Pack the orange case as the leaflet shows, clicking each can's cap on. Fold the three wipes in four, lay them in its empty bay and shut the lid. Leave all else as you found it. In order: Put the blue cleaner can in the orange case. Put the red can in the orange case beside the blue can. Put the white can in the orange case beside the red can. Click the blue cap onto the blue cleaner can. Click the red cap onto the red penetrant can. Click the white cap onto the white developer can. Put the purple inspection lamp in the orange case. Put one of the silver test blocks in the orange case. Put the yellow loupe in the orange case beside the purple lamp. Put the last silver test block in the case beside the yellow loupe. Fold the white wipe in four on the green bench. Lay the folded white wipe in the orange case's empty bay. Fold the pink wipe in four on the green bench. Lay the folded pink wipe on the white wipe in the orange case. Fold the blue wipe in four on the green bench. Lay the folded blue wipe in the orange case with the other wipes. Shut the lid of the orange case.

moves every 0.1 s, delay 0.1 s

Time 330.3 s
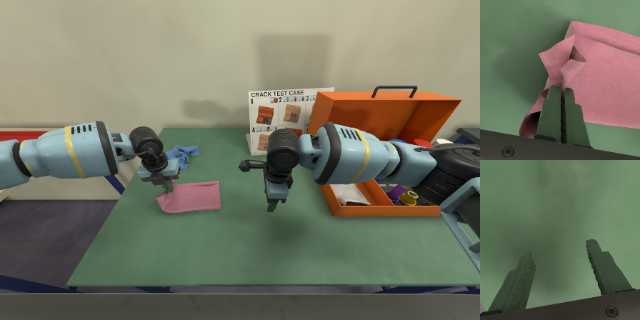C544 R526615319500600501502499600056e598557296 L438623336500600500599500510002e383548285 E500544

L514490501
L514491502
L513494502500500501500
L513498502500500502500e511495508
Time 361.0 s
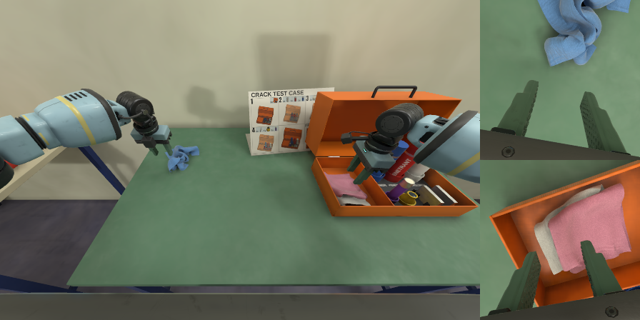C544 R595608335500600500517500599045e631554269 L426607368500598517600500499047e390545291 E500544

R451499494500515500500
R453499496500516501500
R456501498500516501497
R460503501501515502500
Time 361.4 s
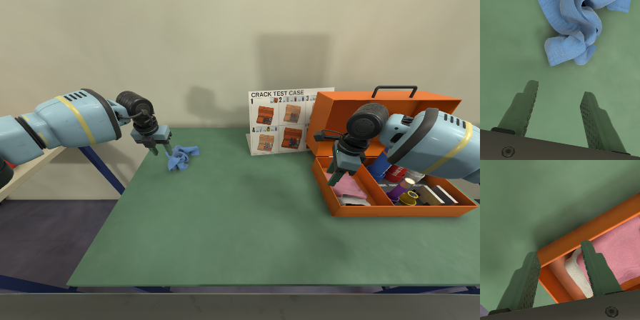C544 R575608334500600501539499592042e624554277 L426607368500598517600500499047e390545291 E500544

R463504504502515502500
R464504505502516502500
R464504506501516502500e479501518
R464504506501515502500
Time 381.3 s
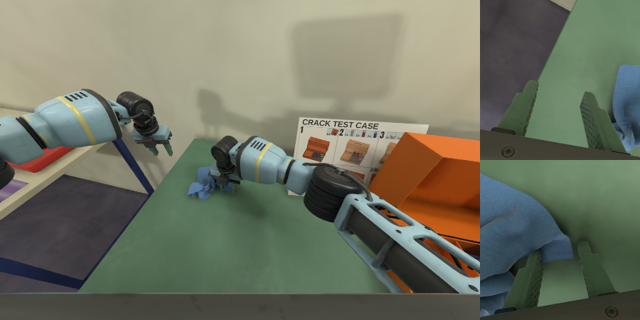C544 R492641348500600501596500472038e550574299 L426608368500598517600500499047e390545291 E500544

R499502501500500500490
R498502501
R498502500500500500496
R498502500
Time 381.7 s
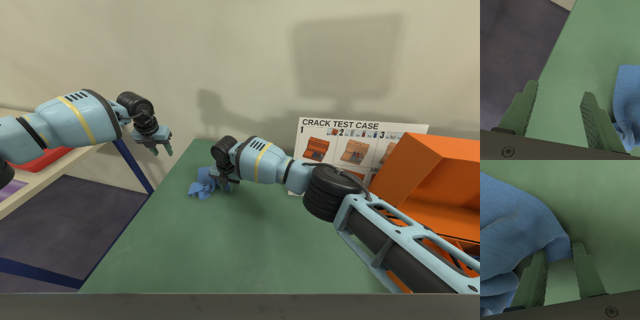C544 R491640348500600501596501472024e549574299 L426608368500598517600500499047e390545291 E500544

R498502501499500499495
R498502501
R498502501500500500496
R498502500
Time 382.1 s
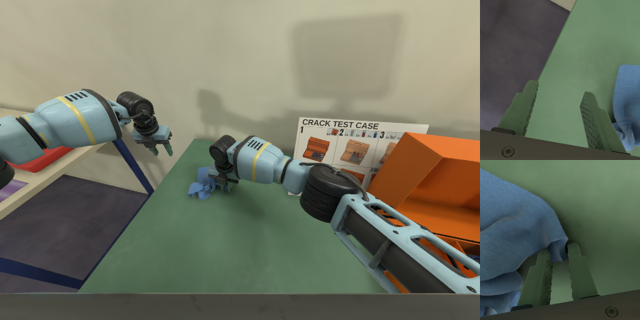C544 R490640349500600501596500473014e547574299 L426608368500598517600500499047e390545291 E500544

R498502500500500500496
R498502500
R498502501500500500497
R497503501
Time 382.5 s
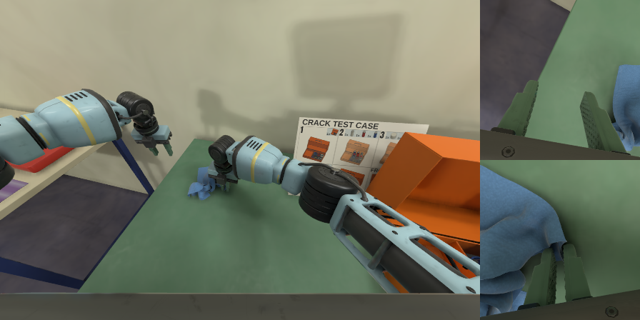C544 R490640349500600501596501473005e546574298 L426607368500598517600500499047e390545291 E500544

R498503501500500499495
R498503501
R498502500
R498503500
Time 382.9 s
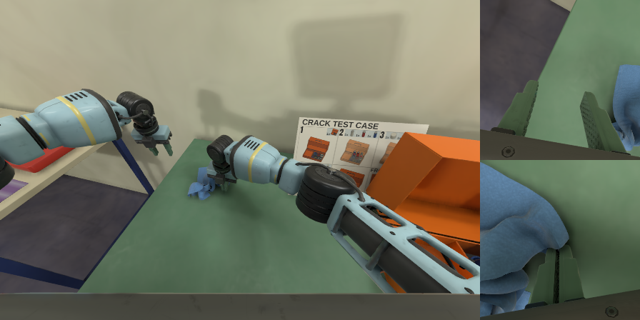C544 R489640349500600501596500473002e544573298 L426608368500598517600500499047e390545291 E500544

hold
hold
hold
R501498500499500501500 L501501501500496500500
R503493499 L502502501499491500497
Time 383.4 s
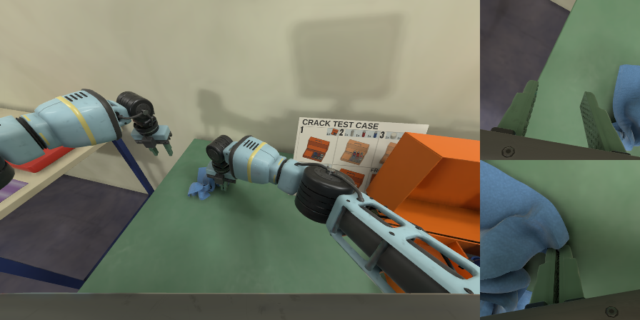C544 R488640349500600501596500473002e544573298 L426608368500598517600500499047e390545291 E500544

R504490500499496500500 L504502501499486499500
R504491499500491500500 L506503501498483499500
R503495499500488500500 L506504501498481499500
R503498499500486500500 L506504501498481499500
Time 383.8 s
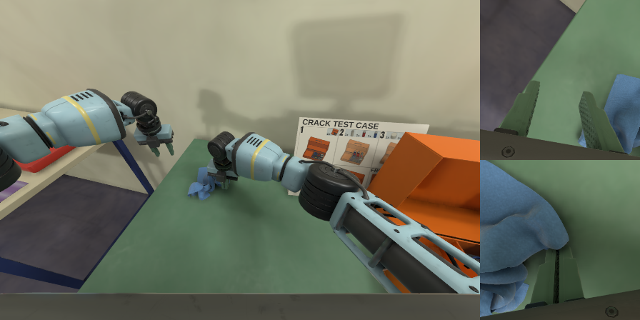C544 R490637349499600500598501481002e548572299 L428609369498599515598499521044e394545293 E500544

R504499499500486500500e505496502 L505503501499481499500
R504499499500486500500e506495502 L506503501499481499500
R503498499500486500500 L506504501498481499500
R503499499500486500500 L506505501498481499500
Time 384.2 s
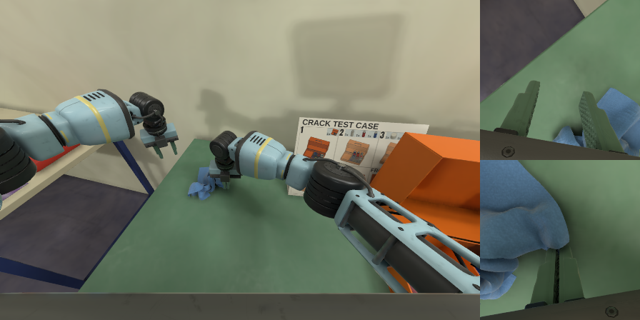C544 R491636348499600500600501502002e550571300 L430610369495599511588499548044e398546296 E500544

R504499500500486500500 L506503501498481499500
R504499499500486500500 L506503501498481499500
R503499499501486500500 L506504501498481499500
R503499499501486499500 L507504501499481499497
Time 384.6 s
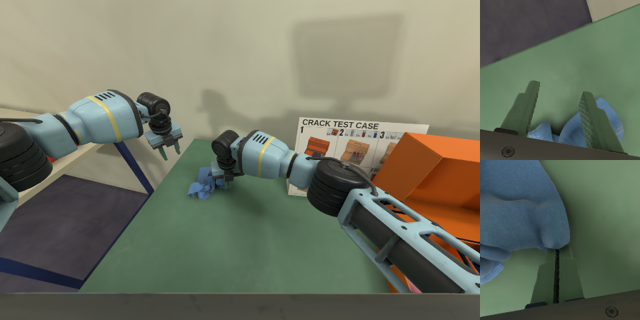C544 R493636348499600499597501523002e552571300 L433612370494600506570499571044e403547298 E500544

R504499499500485499500 L507505501499481499497
R504499499500486500500 L508506501499481499500
R504499499500486500500 L509507501500481499500
R503499499500486500500 L509508502501481499500
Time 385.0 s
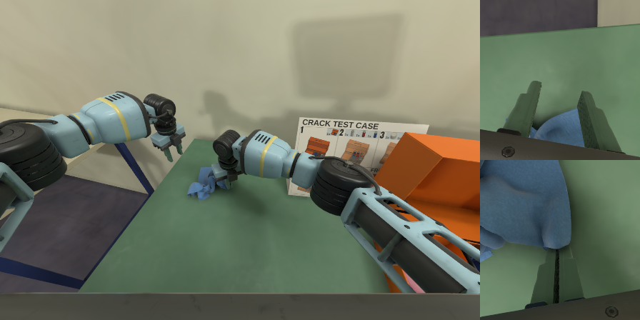C544 R494635348500600500590501543002e554570301 L436614370495600503547500589041e407549299 E500544

R503499499500486500500 L509508502500481499500
R503499499500486500500 L509508502500481499500
R503499499500486500500 L510508502500481498500
R504499499501486500500 L509508502501481498500
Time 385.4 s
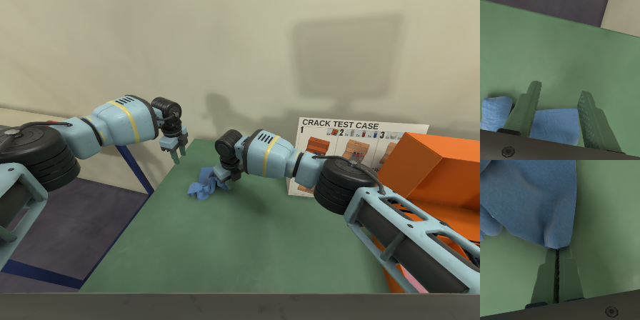C544 R496635347500600499579501561002e555570301 L440618371496600502519499598041e411551301 E500544

R503499499501486500500 L509508501500481499500
R503499499500486500500e504495502 L509508501500481499500
R503499499500486500500 L509508502500481499500
R504498500500486500500 L509508502500481499500
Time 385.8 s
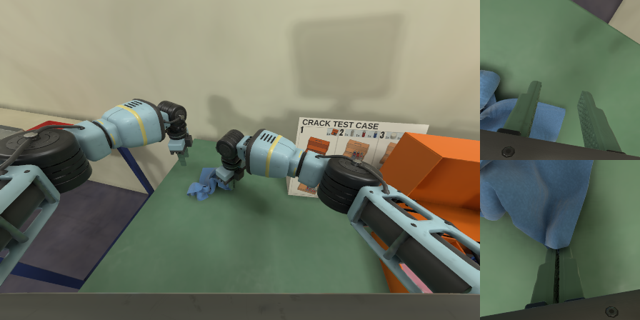C544 R497634347500600500566501575002e557569301 L444621371497600500494499600041e414553302 E500544

R504499499500486500500 L510508502501481499500
R504499499500486500500 L509508502501481499500
R502499499500489500500 L507506502500485499500
R502499500500492500500 L505504501500489499500
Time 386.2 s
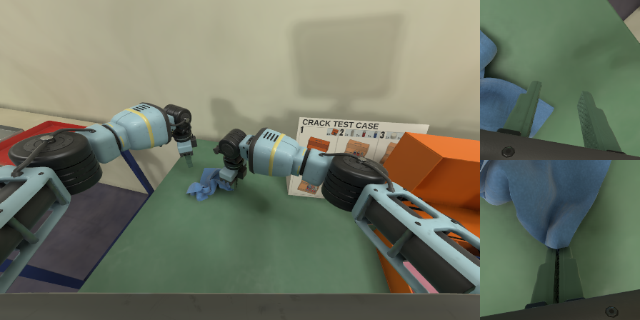C544 R499633346499600499547501588002e559568302 L448624372499600500463500593041e418556303 E500544

L503502500500494499500
hold
hold
R500500500501500502500 L502501500500503500500
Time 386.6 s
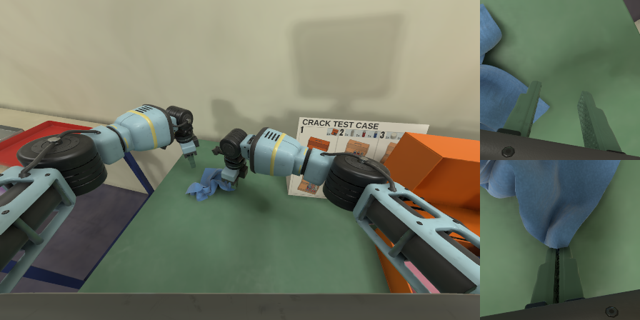C544 R499633346499600499543501590002e560568302 L449625372500600500456500590041e419556303 E500544

R500500500502500504500 L505501500500506500500
R500500500503500507500 L508501500500510500500
R499500500504500509500 L509501500500513500500
R500500500505500510500 L510502500500514501500
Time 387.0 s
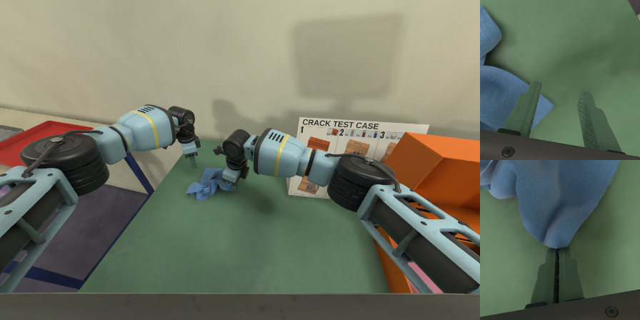C544 R499633346494600502543501590002e564569301 L451625372500600500464500593041e420556303 E500544

R500500500505500511500 L510502500500514501500
R500500500504500511500 L510502500500514500500
R500500500504500510500 L510502500500514500500
R500499500504500510500 L511505500500513500500
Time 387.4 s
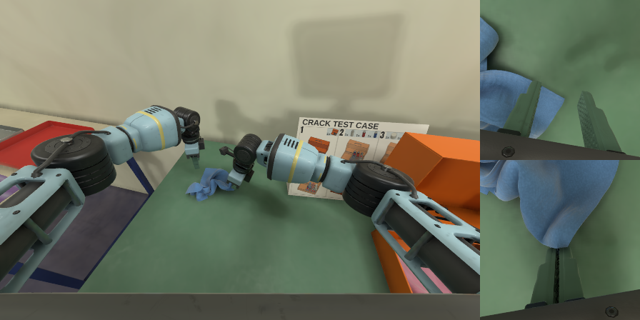C544 R499634346477597510543501590002e575574299 L456626372500600500487500599041e424557303 E500544

R500499500504500510500 L512508499499512500500
R501499500505500510500e519505494 L512511499499511500500
R500499500505500510500 L512511499500510500500
R500499500503500508500 L509510499500508500500
